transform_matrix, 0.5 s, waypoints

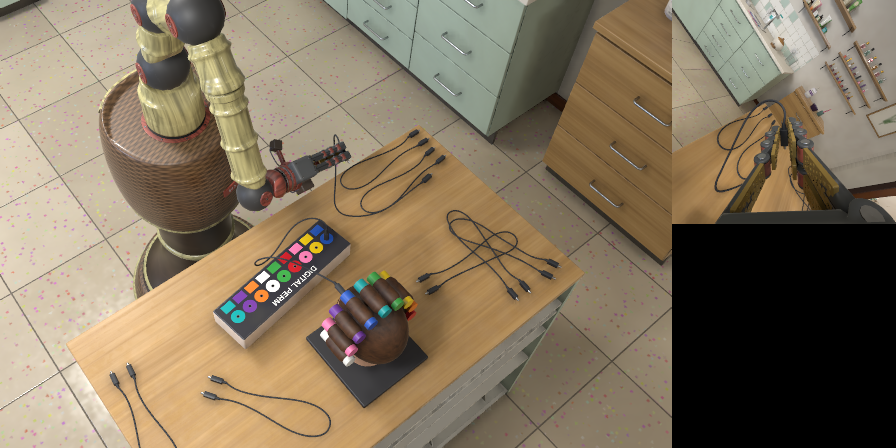R 483 115 1058, 18 94 -30, 56 15 81, 12. Base. Camera 1104 -831 2437, -30 46 -83, 82 58 2
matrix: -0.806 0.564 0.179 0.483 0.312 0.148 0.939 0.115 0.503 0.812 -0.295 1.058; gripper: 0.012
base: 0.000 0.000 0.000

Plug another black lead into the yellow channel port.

matrix: -0.187 0.643 0.742 0.441 0.325 -0.672 0.665 0.015 0.927 0.366 -0.083 1.051; gripper: 0.000
